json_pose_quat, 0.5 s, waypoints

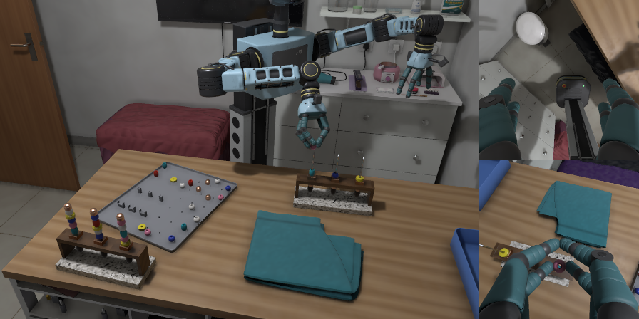R 541 -307 1078, 54 -37 -76, -55 -83 1, 0, tips 19 -6 130, 19 7 130, -19 16 131, -19 -16 131. L 562 185 1139, 0 0 -100, 0 -100 0, 112, tips 19 66 131, 19 -66 131, -19 -66 131, -19 66 131. Base. Camera 1226 -1138 1657, -67 53 -52, 62 78 0
{"right": {"position": [0.541, -0.307, 1.078], "rotation": [0.105, 0.897, -0.270, 0.334], "gripper": 0.000, "thumb": [0.019, -0.006, 0.130], "index": [0.019, 0.007, 0.130], "middle": [-0.019, 0.016, 0.131], "ring": [-0.019, -0.016, 0.131]}, "left": {"position": [0.562, 0.185, 1.139], "rotation": [0.001, -1.000, -0.001, 0.001], "gripper": 0.112, "thumb": [0.019, 0.066, 0.131], "index": [0.019, -0.066, 0.131], "middle": [-0.019, -0.066, 0.131], "ring": [-0.019, 0.066, 0.131]}, "base": [0.000, 0.000, 0.000]}

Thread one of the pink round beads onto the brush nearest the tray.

{"right": {"position": [0.543, -0.301, 1.060], "rotation": [0.099, 0.898, -0.268, 0.335], "thumb": [0.019, -0.004, 0.130], "index": [0.019, 0.004, 0.129], "middle": [-0.019, 0.012, 0.130], "ring": [-0.019, -0.012, 0.130]}, "left": {"position": [0.562, 0.185, 1.140]}}
